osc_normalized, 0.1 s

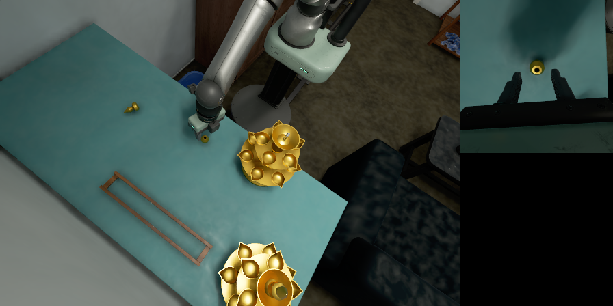R 640 -22 64, 0 -1 -100, -97 26 -1, 48. Camera 968 186 808, -39 -12 -91, -58 80 15

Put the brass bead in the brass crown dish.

[0.000, 0.003, -0.028, 0.000, 0.000, 0.000, 0.13]
